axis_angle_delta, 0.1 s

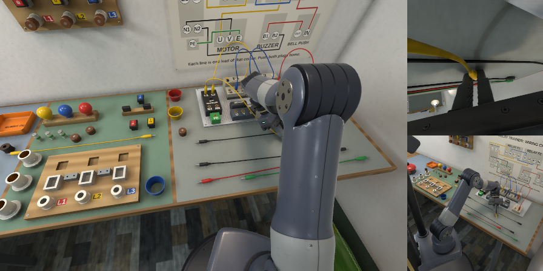R 493 38 17, -26 -72 -64, 94 -34 0, 10. Base. Head 20 52. Camera 12 180 545, 58 21 -79, 34 -94 0

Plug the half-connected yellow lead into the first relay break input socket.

position: 0.1 0.2 1.7; rotation: 0.86 -0.38 -0.35 1.4; gripper: 0.0
base: 0.0 0.0 0.0
